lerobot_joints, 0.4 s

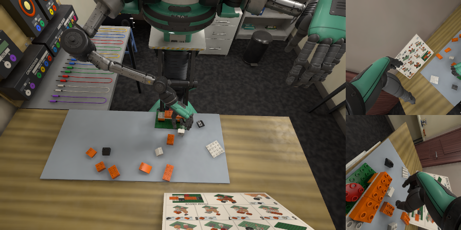R joints 66 35 -97 108 34 -39 -1, 430 32 85, 47 -5 -88, 9 100 -1, 28, tips 15 17 124, 15 77 126, 6 44 75, -10 40 66, -21 39 60. L joints 80 61 -37 109 79 -99 25, 458 261 486, 0 0 -100, -97 25 0, 96, tips 15 12 123, 21 -106 124, 4 -106 125, -13 -107 122, -28 -104 102. Torso joints 345. Base. Camera 773 -18 739, -53 1 -85, -3 100 3
{"right_j1.pos": 65.8, "right_j2.pos": 35.3, "right_j3.pos": -96.5, "right_j4.pos": 108.3, "right_j5.pos": 33.8, "right_j6.pos": -38.6, "right_j7.pos": -0.7, "right_grip.pos": 29, "right_thumb_x.pos": 15.1, "right_thumb_y.pos": 17.0, "right_thumb_z.pos": 124.3, "right_index_x.pos": 15.2, "right_index_y.pos": 76.8, "right_index_z.pos": 125.6, "right_middle_x.pos": 5.9, "right_middle_y.pos": 43.7, "right_middle_z.pos": 74.7, "right_ring_x.pos": -9.8, "right_ring_y.pos": 40.2, "right_ring_z.pos": 66.0, "right_little_x.pos": -21.4, "right_little_y.pos": 39.1, "right_little_z.pos": 59.6, "left_j1.pos": 80.3, "left_j2.pos": 60.7, "left_j3.pos": -37.4, "left_j4.pos": 109.0, "left_j5.pos": 79.4, "left_j6.pos": -99.2, "left_j7.pos": 25.5, "left_grip.pos": 100, "left_thumb_x.pos": 15.1, "left_thumb_y.pos": 12.0, "left_thumb_z.pos": 123.1, "left_index_x.pos": 21.1, "left_index_y.pos": -105.7, "left_index_z.pos": 124.2, "left_middle_x.pos": 4.0, "left_middle_y.pos": -106.2, "left_middle_z.pos": 125.3, "left_ring_x.pos": -12.5, "left_ring_y.pos": -106.9, "left_ring_z.pos": 121.6, "left_little_x.pos": -28.1, "left_little_y.pos": -104.4, "left_little_z.pos": 102.2, "t1.pos": 345.2, "forward.pos": 0.0, "left.pos": 0.0, "turn_left.pos": 0.0}

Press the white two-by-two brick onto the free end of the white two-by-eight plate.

{"right_j1.pos": 64.4, "right_j2.pos": 34.8, "right_j3.pos": -96.9, "right_j4.pos": 106.5, "right_j5.pos": 32.4, "right_j6.pos": -36.7, "right_j7.pos": -1.1, "right_grip.pos": 30, "right_thumb_x.pos": 15.4, "right_thumb_y.pos": 16.6, "right_thumb_z.pos": 124.1, "right_index_x.pos": 15.1, "right_index_y.pos": 77.0, "right_index_z.pos": 125.6, "right_middle_x.pos": 5.8, "right_middle_y.pos": 43.7, "right_middle_z.pos": 74.8, "right_ring_x.pos": -9.8, "right_ring_y.pos": 40.3, "right_ring_z.pos": 66.5, "right_little_x.pos": -21.1, "right_little_y.pos": 38.4, "right_little_z.pos": 59.6, "left_j1.pos": 80.3, "left_j2.pos": 60.7, "left_j3.pos": -37.4, "left_j4.pos": 109.0, "left_j5.pos": 79.4, "left_j6.pos": -99.2, "left_j7.pos": 25.5, "left_grip.pos": 100, "left_thumb_x.pos": 15.1, "left_thumb_y.pos": 12.0, "left_thumb_z.pos": 123.1, "left_index_x.pos": 21.1, "left_index_y.pos": -105.7, "left_index_z.pos": 124.2, "left_middle_x.pos": 4.0, "left_middle_y.pos": -106.2, "left_middle_z.pos": 125.3, "left_ring_x.pos": -12.5, "left_ring_y.pos": -106.9, "left_ring_z.pos": 121.6, "left_little_x.pos": -28.1, "left_little_y.pos": -104.4, "left_little_z.pos": 102.2, "t1.pos": 345.2, "forward.pos": 0.0, "left.pos": 0.0, "turn_left.pos": 0.0}
